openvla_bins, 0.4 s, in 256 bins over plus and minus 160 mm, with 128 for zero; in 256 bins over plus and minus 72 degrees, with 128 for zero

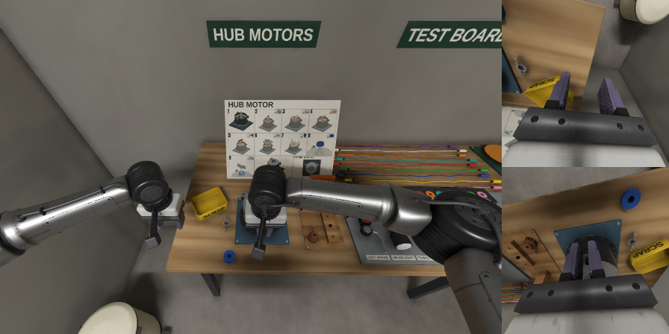R 35 165 532, 0 70 72, -100 -1 1, 13. L -228 155 562, 0 70 72, -100 -1 1, 48. Base. Head 0 46. Camera 610, 0 -70 -72

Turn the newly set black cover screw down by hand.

123 106 149 128 128 128 35 128 128 128 128 128 128 131 128 128 128 128 128
